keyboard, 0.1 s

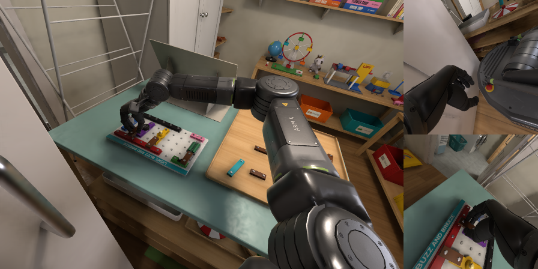R -186 426 469, 0 100 0, -93 0 36, 15, tips 16 32 124, 24 62 125, 6 61 126, -10 42 56, -22 42 51. L -136 806 -315, 9 99 15, 21 13 -97, 31, tips 15 -23 124, 21 -70 126, 4 -70 125, -12 -71 122, -28 -73 109. Base. Head -45 34. Camera 1245, 9 66 74, 99 -14 0

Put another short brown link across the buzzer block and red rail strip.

R> x14 L> x1
